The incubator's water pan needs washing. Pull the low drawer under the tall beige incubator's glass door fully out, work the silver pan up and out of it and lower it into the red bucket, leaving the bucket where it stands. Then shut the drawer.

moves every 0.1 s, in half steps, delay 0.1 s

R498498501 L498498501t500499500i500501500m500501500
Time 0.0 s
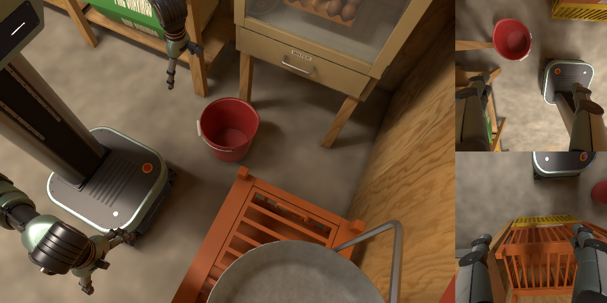C565 R425703270500600500548500588126t500425646i512574647m488574647e359670306 L461706418500600500452500412126t500575645i512426647m488426647e415637482

L511500503503500497500t500491500i500509500m500509500
L529502509508502492500t500488500i500512500m500512500
L554504515512504484500t500489500i500511500m500511500
L577506519517504479500t500491500i500511500m500511500
L594508525522504475500t500493500i500511500m500511500
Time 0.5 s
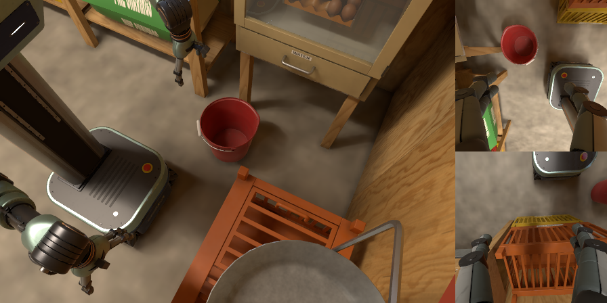C565 R425703270500600500547500588126t500425646i512574647m488574647e359670306 L469707420507600506451509413108t500563646i512438647m488438647e415642478

L600508525524506473500t500494500i500511500m500511500
L600508527526506472500t500494500i500511500m500511500
L602510527526506472500t500494500i500511500m500511500
L604510526525506471500t500493500i500511500m500511500
L604510526525508471500t500492500i500511500m500511500
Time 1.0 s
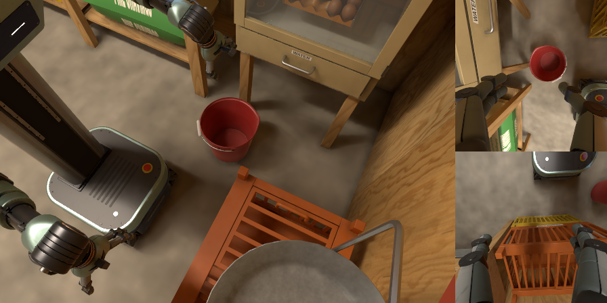C565 R425703270500600500547500588126t500425646i512574647m488574647e359670306 L496710427529592526453537420082t500554646i512454647m488454647e416656463

L604510526525508471500t500491500i500511500m500511500
L602510527525506471500t500491500i500505500m500505500
L604510526527506470500t500491500i500505500m500505500
L602508527525506471500t500491500
L602508527526506472500t500500499
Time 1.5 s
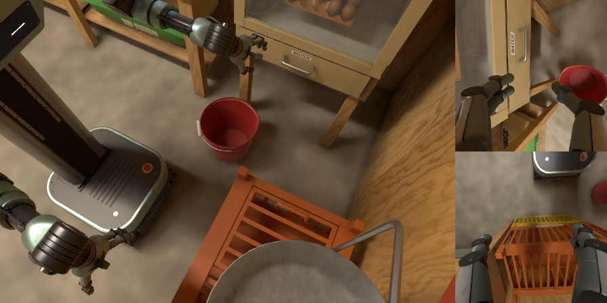C565 R425703270500600500547500588126t500425646i512574647m488574647e359670306 L523713435551575542461564434059t500541646i512465647m488465647e422663448

L600508525524508473500t500494499i500507499m500507499
L584508519520506476500i500501500m500501500
L562504515516504481500t500493499i500504499m500504499
L536502509510504489500t500498500i500498500m500498500
Li500498500m500498500
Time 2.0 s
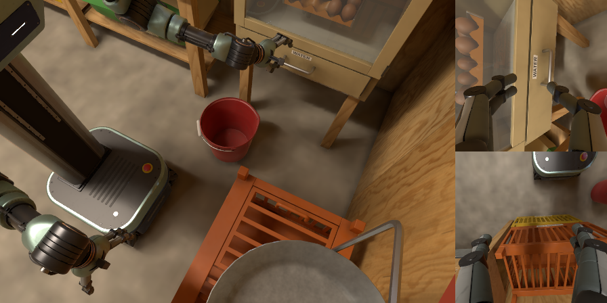C565 R425703270500600500547500588126t500425646i512574647m488574647e359670306 L545715440565555552472581449048t500534645i512469646m488469646e433663435

L501498502
L498496501499500498500
hold
hold
R498504499 L498502501
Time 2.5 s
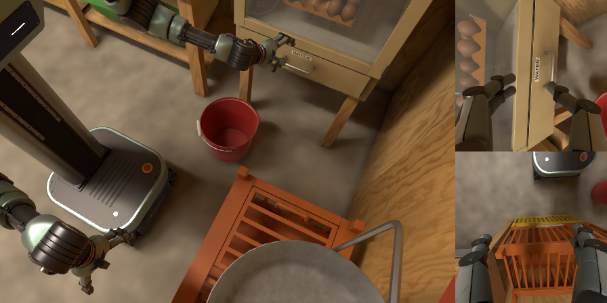C565 R425703270500600500547500588126t500425646i512574647m488574647e359670306 L546715440567554551473582449050t500534645i512467647m488467647e434663435

R498516499e501518498 L498514501e501516498
R498532501e502534499 L498530501e501534498
R500546500e500544500 L498546501e503544495
R500552500e498544501 L500552500e504544493
R498546501e500544500 L499544498e503542495
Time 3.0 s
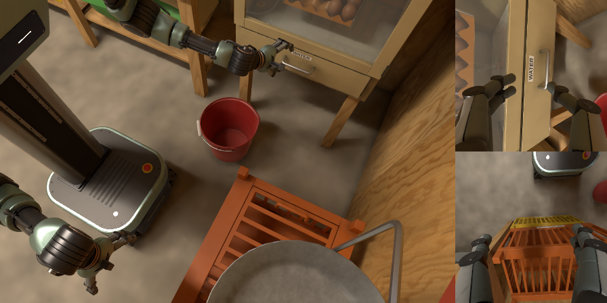C565 R425711270500600500547500588126t500425646i512574647m488574647e358675306 L546723441567554551473582450050t500534645i512467647m488467647e434668434

R496544501e500544500 L498542499e501544498
R498540501e502544499 L498538501e500544500
R498540501e501544498 L498540501e502544499
R500536500e503544497 L498536501e501544502
R499524498e505536497 L498522501e499536504
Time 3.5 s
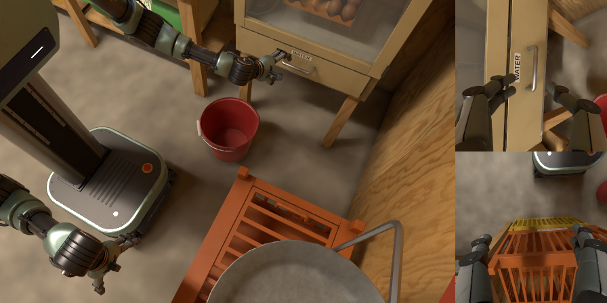C565 R425723270500600500547500588126t500425646i512574647m488574647e358687306 L546734441567554551473582449050t500534645i512467647m488467647e434679434

R498508499 L498506501
hold
R498498501
hold
hold
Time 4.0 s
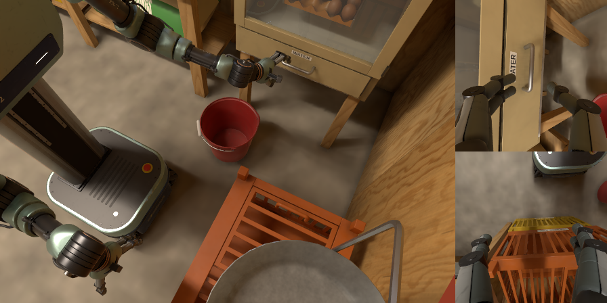C565 R425725270500600500547500588126t500425646i512574647m488574647e359691306 L546736441567554551473582449050t500534645i512467647m488467647e434684435

L510508508t500496500i500505500m500505500
L523516517
L531524525t500495500i500505500m500505500
L537528530t500495500i500505500m500505500
L539530531t500495500i500505500m500505500
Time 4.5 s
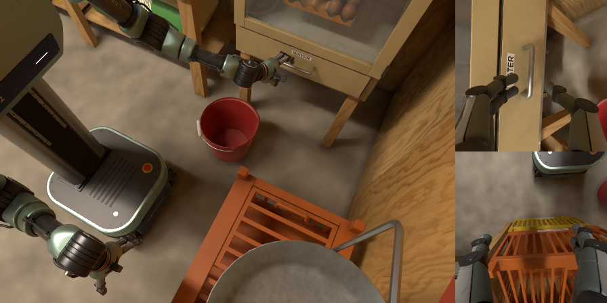C565 R425725270500600500547500588126t500425646i512574647m488574647e359691306 L551740444567554551473582449041t500530645i512472647m488472647e438682433

L539528529t500496500i500505500m500505500
L531524525t500496500i500505500m500505500
L522518519t500496500i500505500m500505500
L511510511t500496500i500505500m500505500
Lt500496500i500505500m500505500
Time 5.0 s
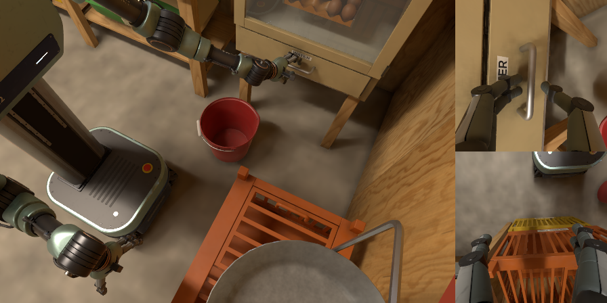C565 R425725270500600500547500588126t500425646i512574647m488574647e359691306 L560747451567554551473582449028t500524645i512479647m488479647e452675426

Lt500496500i500505500m500505500
L496496499t500496500i500505500m500505500
Lt500496500i500505500m500505500
Lt500496500i500505500m500505500
Lt500496500i500505500m500505500
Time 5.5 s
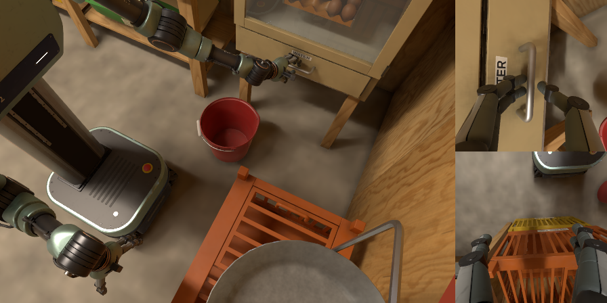C565 R425725270500600500547500588126t500425646i512574647m488574647e359691306 L560748451567554551473582449016t500518645i512486647m488486647e453673425

Lt500496500i500501500m500505500
Lt500496500m500505500
L497496497t500496500i500499499m500505500
L490496484t500496500m500505500
L481498468t500496501m500504500
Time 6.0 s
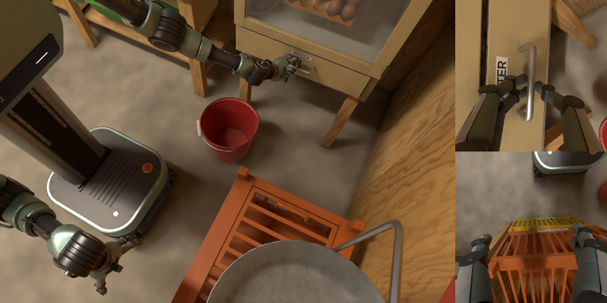C565 R425725270500600500547500588126t500425646i512574647m488574647e359691306 L560747451567554551473582449007t500513645i512486647m488492647e453674425

L469498446t500495500m500502499
L460498428t500495500i500502499
L453498415t500496498i500505499m500511496
L452496413t500489494i500513495m500519492
L451496410t500482489i500519492m500526488
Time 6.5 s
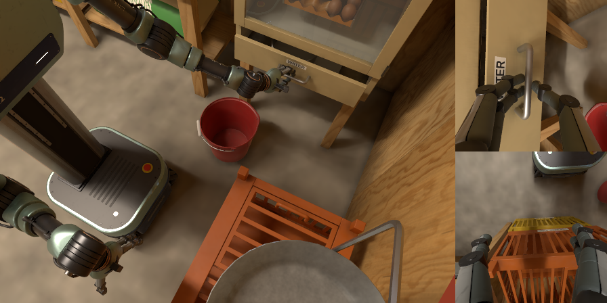C565 R425725270500600500548500588126t500425646i512574647m488574647e359691306 L552747436567554551473582449006t500508646i512483647m488487649e444680424

L449496410t500479488i500520492m500526487
L449496410i500519492
L449496410
L450496412
L452496413
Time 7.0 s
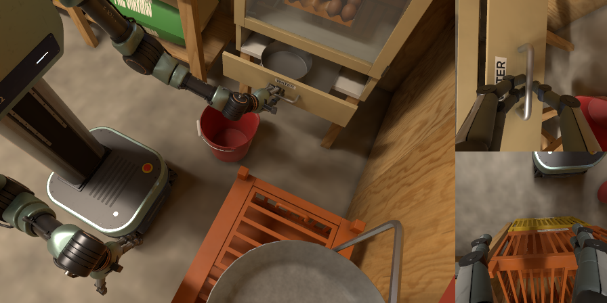C565 R425725270500600500547500588126t500425646i512574647m488574647e359691306 L541747415567554551473582450003t500508645i512485646m488490649e434686415

L458496426
L465496439
L476496457
L482496470
L488496478
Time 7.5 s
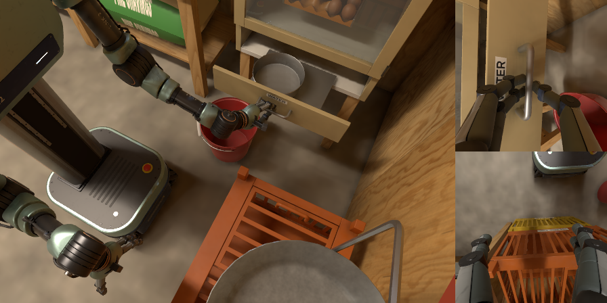C565 R425725270500600500547500588126t500425646i512574647m488574647e359691306 L533747401567554551473582450003t500508645i512485646m488490649e428687406

L490496484
L493496487
hold
hold
L489492490t500489495i500510497m500513495
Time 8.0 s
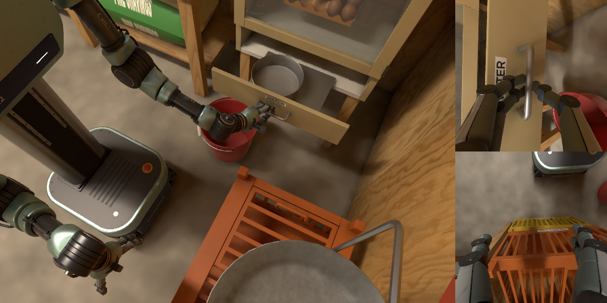C565 R425725270500600500547500588126t500425646i512574647m488574647e359691306 L532747399567554551473582450003t500508645i512485646m488490649e427687404

L484486488t500499500i500501500m500501500
L479480485501502502500t500501500i500499500m500499500
L475472484t500502500i500497500m500498499
L472464489500508506500t500504499i500495500m500500498
L473458499501514510500t500510500i500491500m500491498
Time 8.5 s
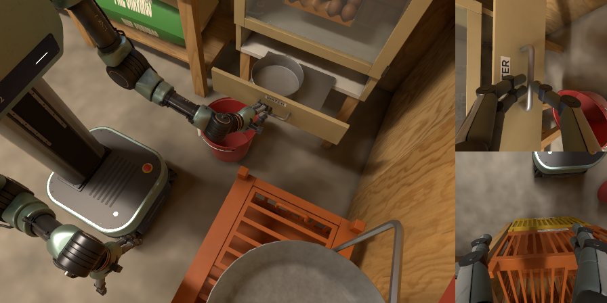C565 R425725270500600500548500588126t500425646i512574647m488574647e359691306 L528744397567555550471582450007t500510645i512483647m488487649e423689404

L478450510500522516500t500517500i500484500m500484498
L483446521501526518500t500518500i500485500m500484498
R498498501 L487444530501530520500i500491500
L488448534501532520500t500507500i500499500m500495499
L490450540501532520500
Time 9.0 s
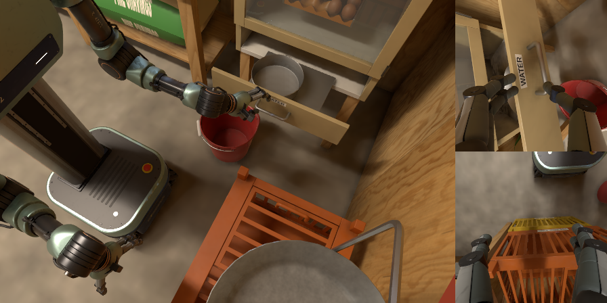C565 R425725270500600500547500588126t500425646i512574647m488574647e359691306 L524731400567565536449575459043t500529645i512467647m488471647e414692415

L492452548499532521500
L494458553500532523500
L495464557502530522500i500501500
L494470564502530522500
L495478568499532521500
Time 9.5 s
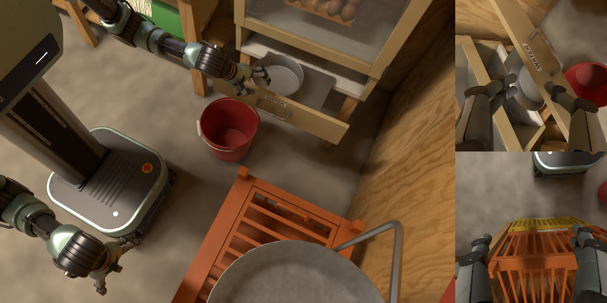C565 R425725270500600500547500588126t500425646i512574647m488574647e359691305 L522721413561577518426564477044t500531645i512470647m488470646e419687442

L496490569499532521500
L496502569499530521500
L496512571502532522500
L496520571499532521500
L496528571499532521500
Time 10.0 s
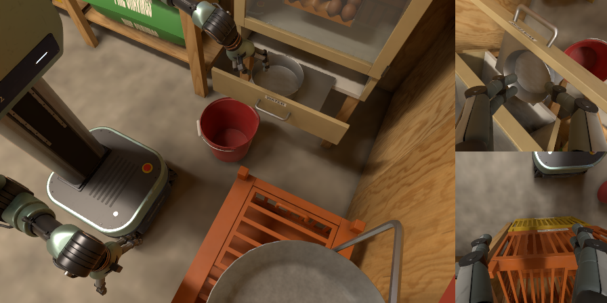C565 R425725270500600500547500588126t500425646i512574647m488574647e359691305 L521722431549587503413549501044t500531645i512470647m488470646e428663474

L496532569499532521500
L497532567501532518500
L496530561500528516500
L496522547499522513500
L495516535501516510500
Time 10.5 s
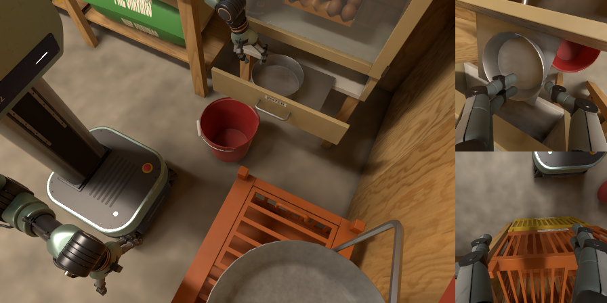C565 R425725270500600500547500588126t500425646i512574647m488574647e359691305 L520730447533594492409534525044t500531645i512470647m488470646e433647483

L496506518
hold
L498496499500500500500
hold
R498498501
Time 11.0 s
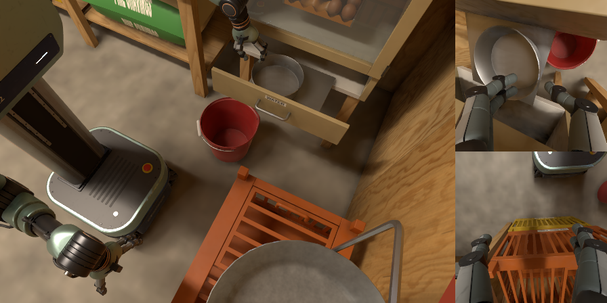C565 R425725270500600500547500588126t500425646i512574647m488574647e359691305 L520732450529595490410531530044t500531645i512470647m488470646e433647483

L498498501
hold
L498508501t500495500i500505500m500505500
L498524501
L498544501i500505500
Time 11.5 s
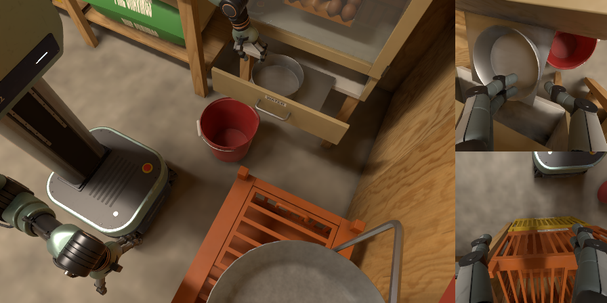C565 R425725270500600500547500588126t500425646i512574647m488574647e359691306 L520733451529595490410531530040t500529645i512472647m488472646e433648482

L500558500t500495500i500505500m500505500
L502566499t500495500i500505500m500505500
L504564499i500505500
L503560497t500495500i500505500m500505500
L503548497t500496500i500505500m500505500
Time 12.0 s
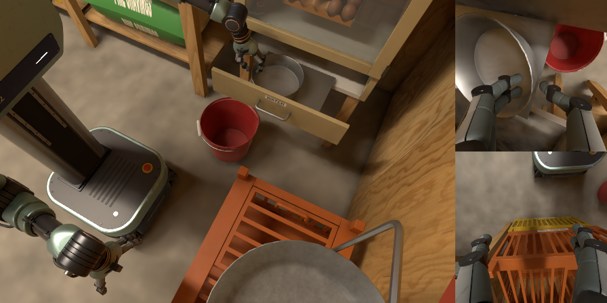C565 R425725270500600500547500588126t500425646i512574647m488574647e359691306 L520749451529595490410531530026t500522645i512479647m488479646e431663473

L501530498t500496500i500505500
Lt500496500i500505500m500505500
L498500501t500496500i500505500m500505500
Lt500496500i500506500
Lt500496500i500506500m500505500
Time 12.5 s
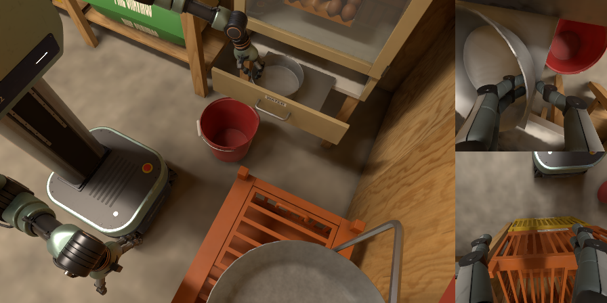C565 R425725270500600500547500588126t500425646i512574647m488574647e359691306 L521755450529595490410531530013t500516645i512486647m488485646e431668467

Lt500496500i500506500m500505500
Lt500496500i500506500m500505500
Lt500496500i500506500m500505500
Lt500496500i500501499m500505500
Lt500501500i500500499m500505500
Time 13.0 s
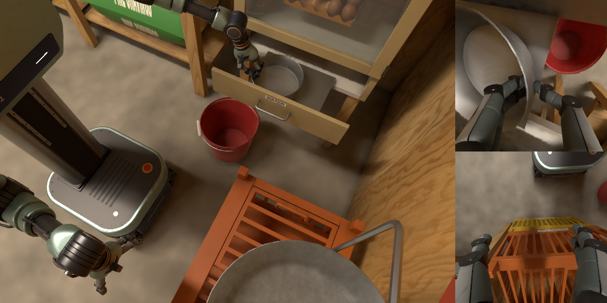C565 R425725270500600500547500588126t500425646i512574647m488574647e359691306 L521755450529595490410531530002t500511646i512492648m488492647e431668467

Lt500492496i500509496m500505497
Lt500484492i500516493m500511494
Lt500482491i500516493m500511493
Lt500484492i500514494m500510495
hold
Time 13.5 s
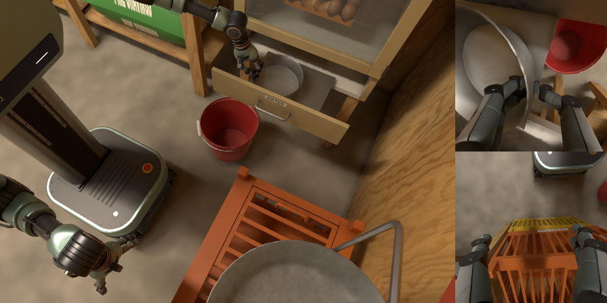C565 R425725270500600500547500588126t500425646i512574647m488574647e359691306 L521755450529595490410531530000t500509645i512493646m488494646e431668467

hold
hold
hold
L498492501
hold
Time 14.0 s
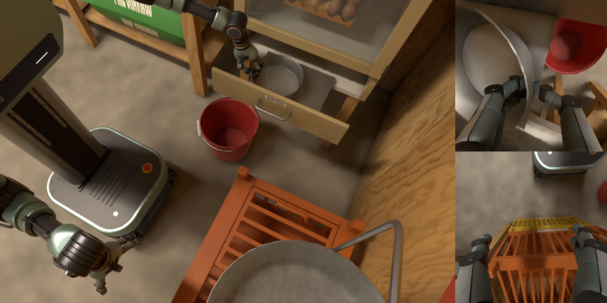C565 R425725270500600500547500588126t500425646i512574647m488574647e359691306 L521755450529595490410531530000t500509645i512493647m488494646e431668467

hold
hold
L501492498498500494500
L503486495497500488500
L502482493496502485500
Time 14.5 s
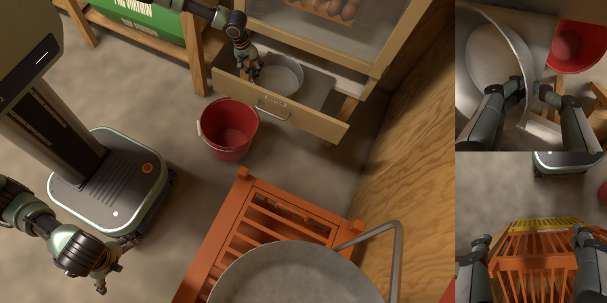C565 R425725270500600500547500588126t500425646i512574647m488574647e359691306 L521754450531594490410533529000t500509645i512493647m488493646e431668468

L500482494495502483500
L502480493493502483500
L504478491493502481500i500515493m500512494
L503474489492502479500t500483491i500517492m500514493
L503472487492502479500t500481490i500519490m500516492
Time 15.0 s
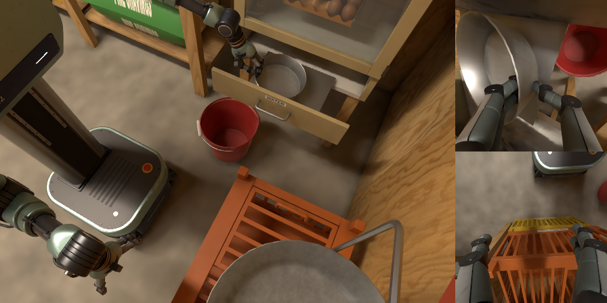C565 R425725270500600500547500588126t500425646i512574647m488574647e359691306 L523750448545588485417548529000t500509644i512492647m488492646e427664473

L503466487492502479500t500480489i500521489m500517491
L502458483492498477500t500481490m500518491
L499448480495492481500
L495442474496484486500
L493440475498478492500
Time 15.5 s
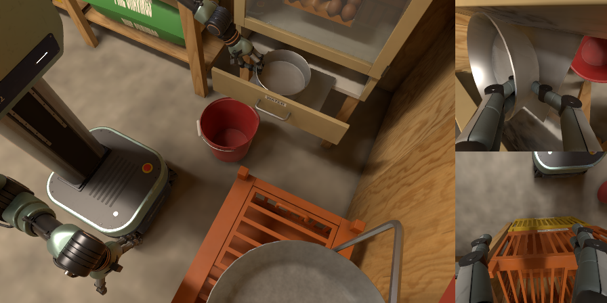C565 R425725270500600500547500588126t500425646i512574647m488574647e359691306 L524740444559579482425562524000t500508644i512492648m488492647e423658480

L492442477497476497500
L492442477498476499500
L488440472499476498500
L473440462499478498500
L456446452499486498500
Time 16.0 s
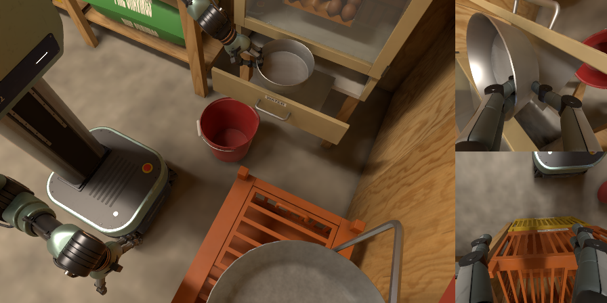C565 R425725270500600500547500588126t500425646i512574647m488574647e359691306 L522725438563577494423564507000t500508644i512492648m488492647e426649485

L436460438
L423472427500500500500
L417484423500504500500
L417488423499506498500t500482491m500519490
L414492419499508498500
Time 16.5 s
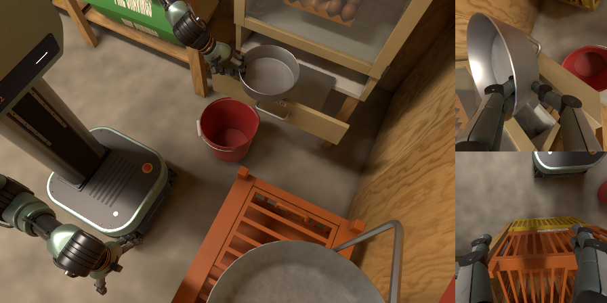C565 R425725270500600500547500588126t500425646i512574647m488574647e359691306 L504718421563577496423563506000t500508644i512492648m488492647e422652485

L415494421499508498500
L420494426499508498500
L424494431499508498500
L430494438500508500500
L433494441500506500500
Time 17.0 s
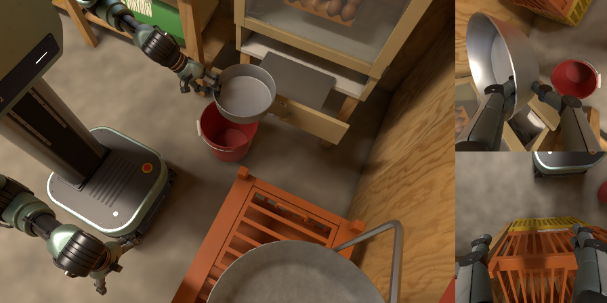C565 R425725270500600500547500588126t500425646i512574647m488574647e359691306 L484717402563577491424564511000t500508644i512492648m488492647e393677464

L441494448499506498500
L449494456
L463494469499504498500
L479496483
hold
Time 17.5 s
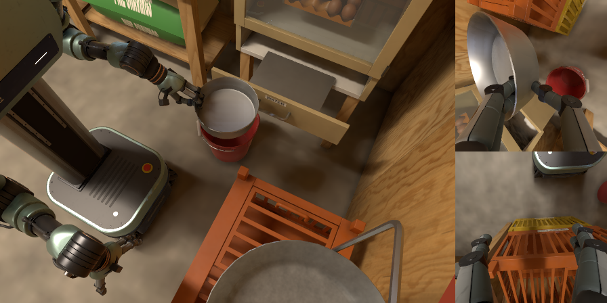C565 R425725270500600500547500588126t500425646i512574647m488574647e359691306 L472716390563577489424564514000t500508644i512492648m488492647e365682432

hold
hold
Lt500483492i500522488m500520489
hold
L498500501
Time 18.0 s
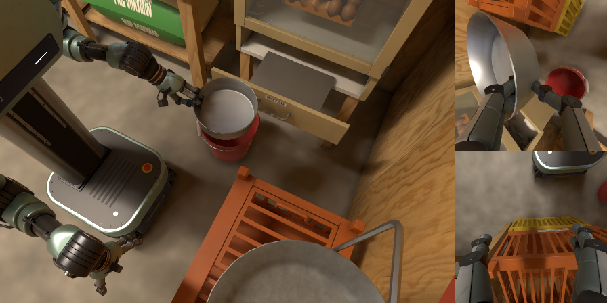C565 R425725270500600500547500588126t500425646i512574647m488574647e359691306 L472716390563577489424564514000t500508644i512492648m488492647e364682430

hold
hold
hold
hold
R498502501 L498500501
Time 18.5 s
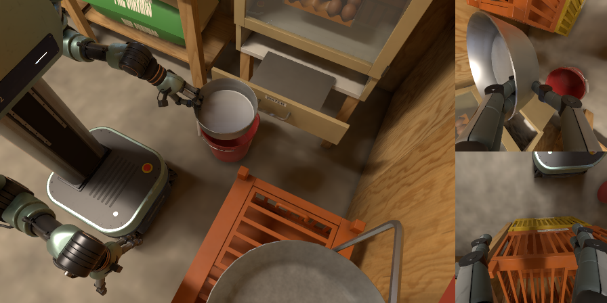C565 R425725270500600500547500588126t500425646i512574647m488574647e359691306 L472716390563577489424564514000t500508644i512492647m488492647e364682430

R498508501e500510500 L498508501e499510498
R498516501e500520500 L496516501e499520498
R500524500e502528499 L498522501e500528500
R500528500e500532500 L498526501e500532500
R498536501e500538500 L498534501e500538500
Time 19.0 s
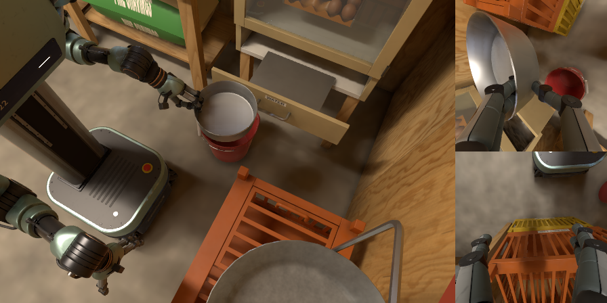C565 R425729270500600500547500588126t500425646i512574647m488574647e359695305 L472721390563577489424564514000t500508644i512492647m488492647e364685430

R499542502e500542500 L498540501e500542500
R499548502e498544501 L498546501e500544500
R498554501e497546503 L498554501e501544502
R498550501e498544501 L499550502e499544502
R498544501e498544501 L499544502e500544500
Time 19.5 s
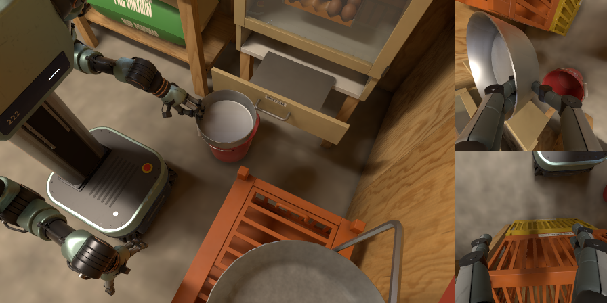C565 R425742270500600500547500588126t500425646i512574647m488574647e358706306 L472733390562577489424563514000t500508644i512492647m488492647e364696430

R498544501e500544500 L498542501e500544500
R498544501e500544500 L498544501e499544498
R498544501e500544500 L498544501e499544498
R500538500e500544500 L498538501e499544498
R500540500e500544500 L498538501t500484492m500520488e500544500
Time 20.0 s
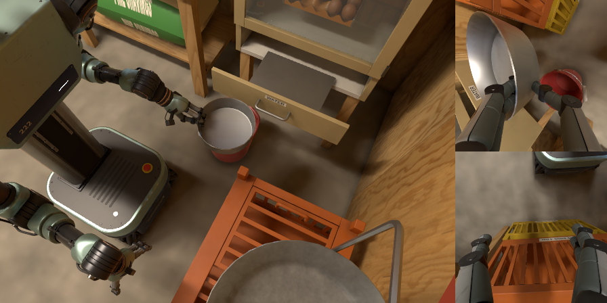C565 R425754270500600500547500588126t500425646i512574647m488574647e358717306 L472745390563577489424564514000t500508644i512492647m488492647e364708431

R500544500e500544500 L498542501e500544500
R498542501e500544500 L498540501e500544500
R499544502e500546500 L498544501e500546500
R498540501e500546500 L498540501e499546498
R498544501e500546500 L498544501e500546500
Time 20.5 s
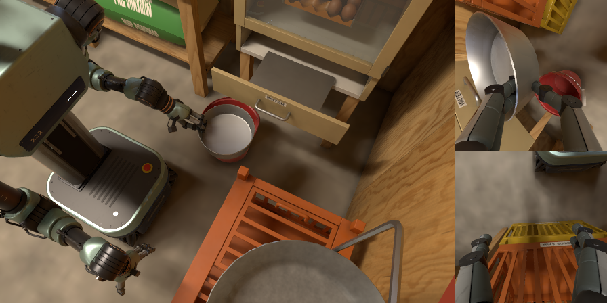C565 R425765270500600500547500588126t500425646i512574647m488574647e358729306 L472757390562577489424564514000t500509644i512493647m488492646e364719431

R498546501e498546501 L498544501e500546500
R501546502e500546500 L498544501e500546500
R500546500e500546500 L498544501e500546500
R500542500e500544500 L498540501e500544500
R498544501e498544501 L498544501e500544500
